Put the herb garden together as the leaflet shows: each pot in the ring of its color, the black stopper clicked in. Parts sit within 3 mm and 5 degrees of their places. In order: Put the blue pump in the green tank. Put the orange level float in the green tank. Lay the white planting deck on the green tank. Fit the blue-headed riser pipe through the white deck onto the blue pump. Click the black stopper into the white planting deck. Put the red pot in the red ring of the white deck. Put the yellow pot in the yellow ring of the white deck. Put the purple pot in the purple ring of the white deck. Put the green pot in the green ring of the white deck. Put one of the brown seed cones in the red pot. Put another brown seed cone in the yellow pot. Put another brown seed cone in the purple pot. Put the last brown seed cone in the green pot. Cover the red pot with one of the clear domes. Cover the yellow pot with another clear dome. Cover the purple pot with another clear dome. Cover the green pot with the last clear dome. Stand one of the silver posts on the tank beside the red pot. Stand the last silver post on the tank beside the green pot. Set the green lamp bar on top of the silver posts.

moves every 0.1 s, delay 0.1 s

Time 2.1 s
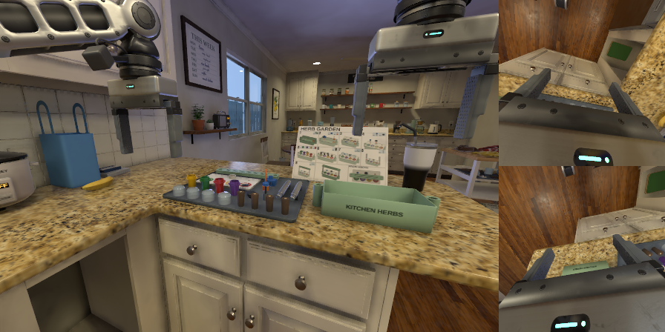C513 R555505318500600500406500535110e565485256 L454516341500600500406500535110e416488287 E520513

hold
R500498500 L500498500
R500494500e500494500 L500494500e500494500
R500489500e501487499 L500488500e499488500
R500483500e501481499 L500483500e499482500
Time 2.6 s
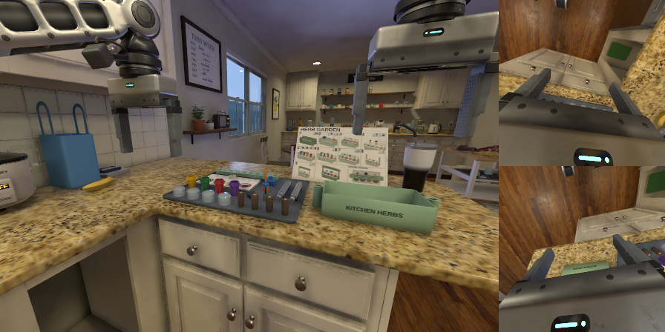C513 R555505318500600500406500535110e565486256 L454516341500600500406500535110e416489286 E520513

R500478500e499480501 L500479500e501479500
R500473500e492479502 L500474500e503477500
R500474500e491478501 L500474500e502478500
R500478500e498478500 L500478500e500479500
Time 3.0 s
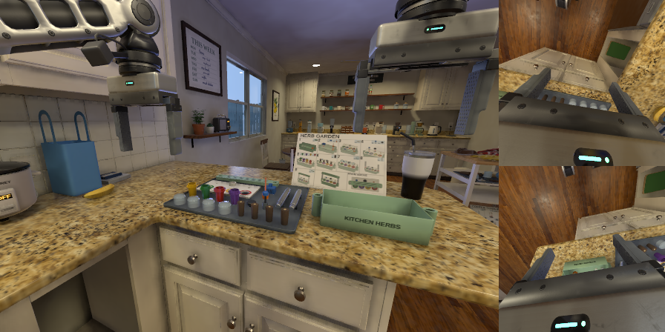C513 R556504318500600501406500535110e564486256 L454514341500600500406500535110e416489286 E520513

R500479500e499479500 L500479500e500479500
R500480500e501479500 L500480500e500479500
R500479500e501480500 L500480500e500479500
R500480500e501479500 L500479500e500479500
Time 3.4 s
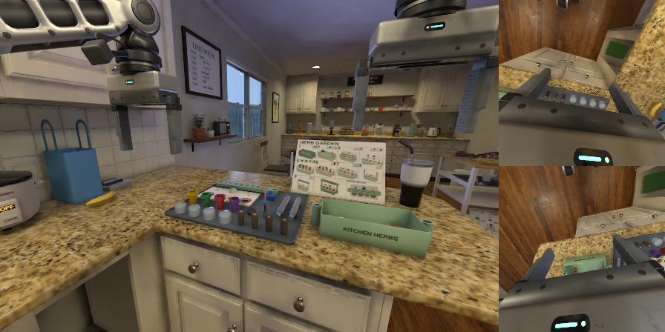C513 R555504318500600500406500535110e563486256 L454514341500600500406500535110e416489287 E520513

R500479500e500479500 L500479500e500479500
R500479500e501479500 L500479500e500479500
R500478500e499479500 L500479500e500479500
R500478500e498479500 L500478500e500479500
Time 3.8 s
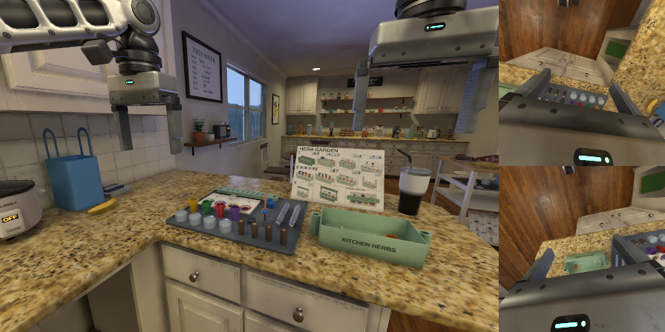C513 R555504318500600500406500535110e563486256 L454514341500600500406500535110e416489287 E520513

R500479500e500479500 L500479500e500479500
R500480500e501480500 L500480500e500479500
R500480501e501480500 L500480500e500479500
R500481501e506480501 L500481500e499479500
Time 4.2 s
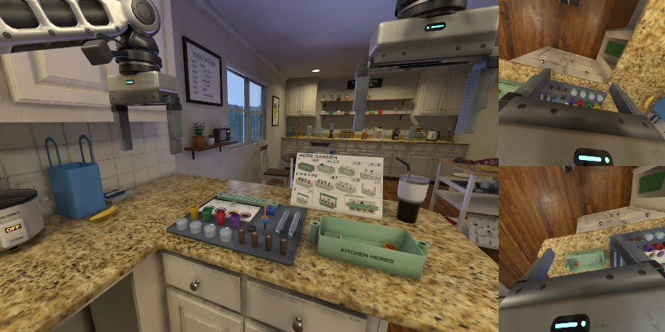C513 R556504318500600500406500535110e563486256 L454514341500600500406500535110e416489287 E520513

R500485500e510479498 L500485500e497481500
R500491500e507485497 L500491500e497488500
R500496500
hold
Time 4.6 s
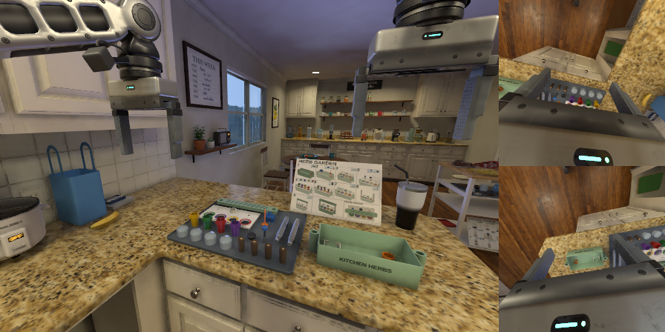C513 R555506318500600500406500535110e565485256 L454516341500600500406500535110e415488287 E520513

hold
hold
B501500501
B506500507
B516500519
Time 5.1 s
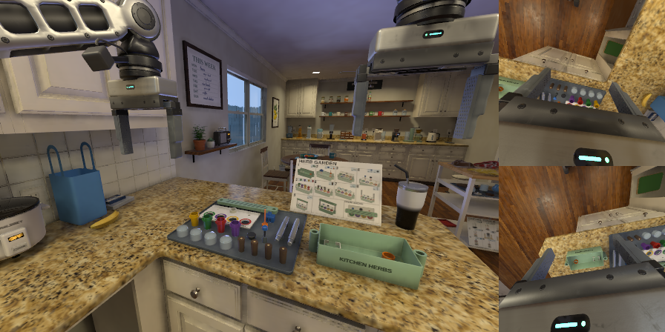C513 R555505318500600500406500535110e565485256 L454516341500600500406500535110e415488287 E520513

B527501532
L499501503 B536502543
R499501503 B545502553
B552502562
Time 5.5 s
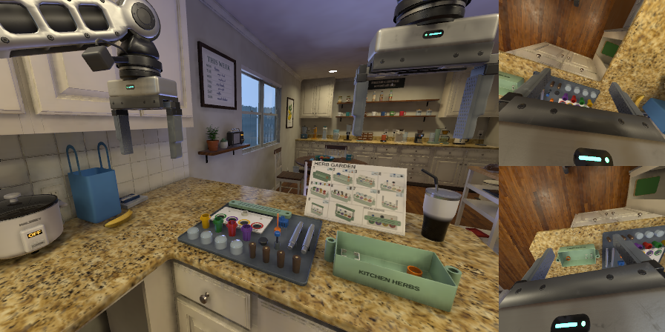C513 R555505318500600501406500535110e565485256 L454516341500600500406500535110e415488287 E520513

B558503568
B561504573
B563505576
R498500500 L498500500 B564505576
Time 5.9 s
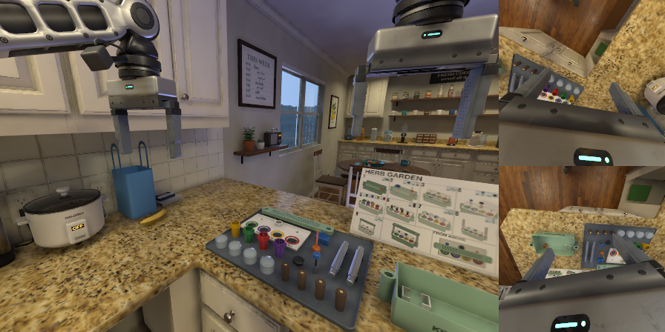C513 R555505318500600500406500535110e565485256 L454516341500600500406500535110e415488287 E520513

B563504574
B559504570
B553504564
R499499499 B547503557
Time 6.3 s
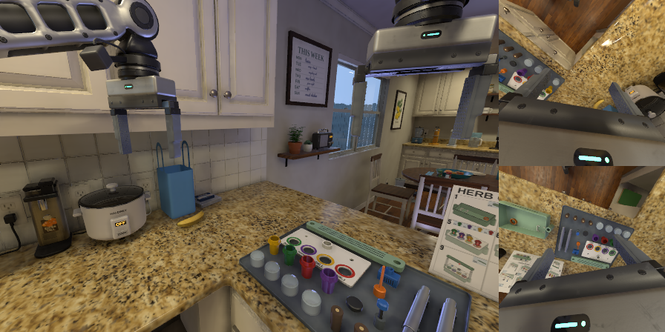C513 R555506318500600500406500535110e565485255 L454516341500600500406500535110e415488286 E520513

B539502547
L501499499 B530501536
R501499498 B520500524
L501499498 B510500512
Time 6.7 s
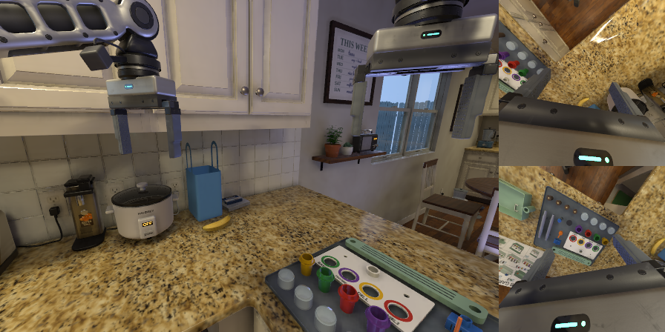C513 R555506318500600500406500535110e565485255 L454516341500600500406500535110e415488286 E520513

R501499497 B502500500
B499500491
B499500484
L501500501 B500500477
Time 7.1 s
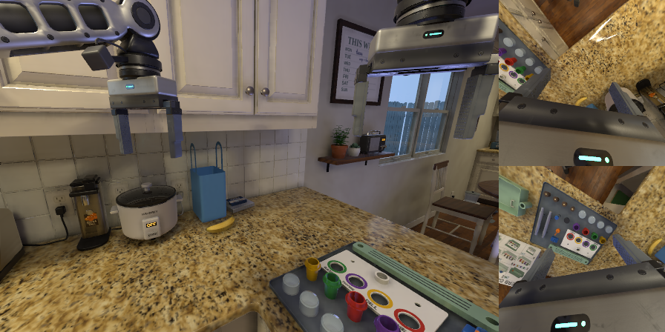C513 R555505318500600500406500535110e566485256 L454516341500600500406500535110e416488287 E520513

R501500501 B501500470
R501500500 L501500500 B501500463
B500500456
L501500500 B500500450
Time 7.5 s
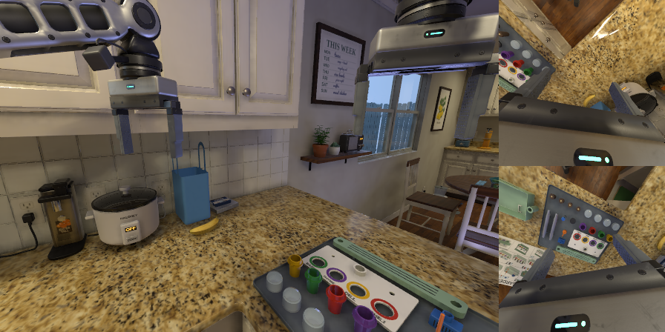C513 R556505318500600500406500535110e566485255 L455516341500600500406500535110e416488287 E520513

B500500444
R501500500 B500500439
B500500434
B500500430
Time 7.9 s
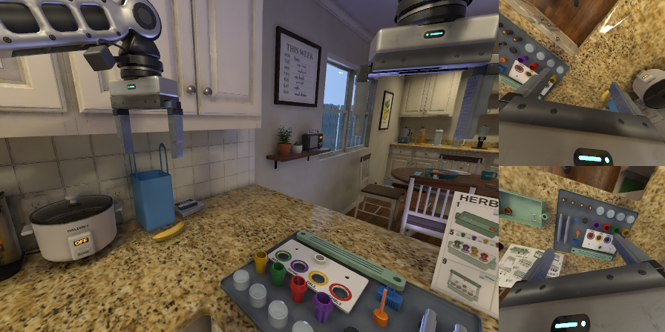C513 R556505318500600500406500535110e566485255 L455516341500600500406500535110e416488287 E520513

L501500500 B500500426
B500500423
B500500420
R500500499 B500500418
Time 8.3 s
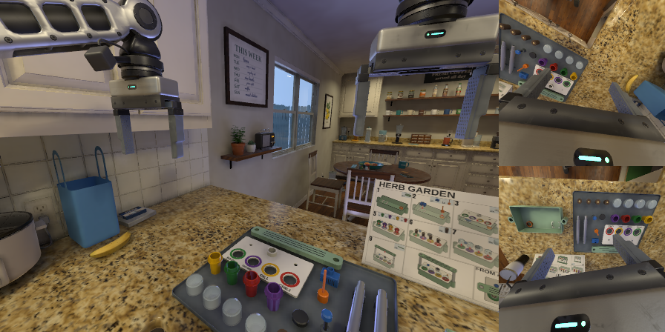C513 R556505318500600500406500535110e566485255 L455516341500600500406500535110e416488287 E520513

B500500417
B500500417
B500500417
B500500418
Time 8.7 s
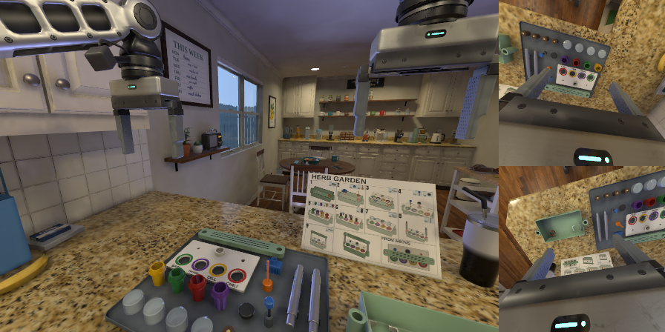C513 R556505318500600500406500535110e566485255 L455516341500600500406500535110e416488287 E520513

B500500419
B500500421
B500500424
B500500428
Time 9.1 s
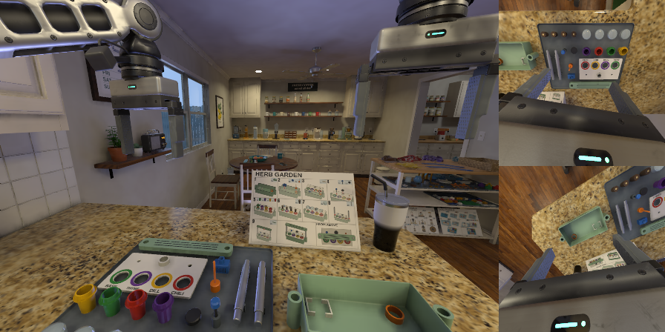C513 R556505318500600500406500535110e566485255 L455516341500600500406500535110e416488287 E520513

B500500432
B500500436
B500500441
B500500447
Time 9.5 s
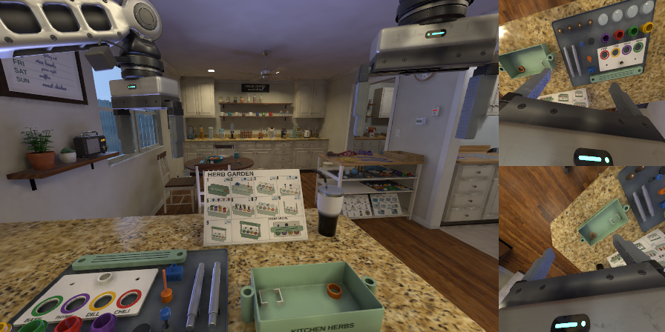C513 R556505318500600500406500535110e566485255 L455516341500600500406500535110e416488287 E520513

L499500500 B500500453
R499500500 B500500460
B500500466
R499500501 B500500473
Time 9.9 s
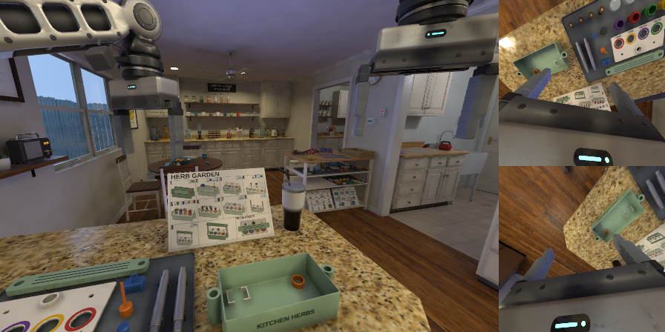C513 R556505318500600500406500535110e566485255 L455516341500600500406500535110e416488287 E520513

L499500499 B500500481
B500500488
R499500500 L498500500
hold
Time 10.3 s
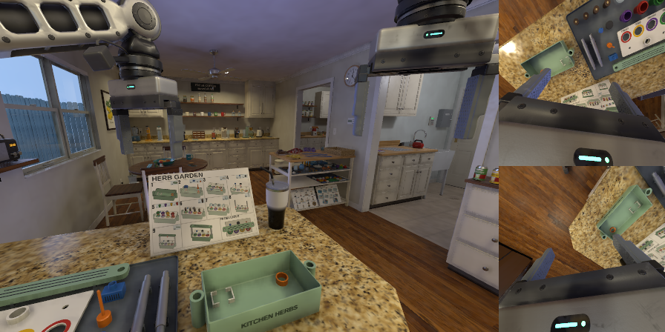C513 R556505318500600500406500535110e566485255 L455516341500600500406500535110e416488287 E520513

hold
hold
hold
E502502
E518519
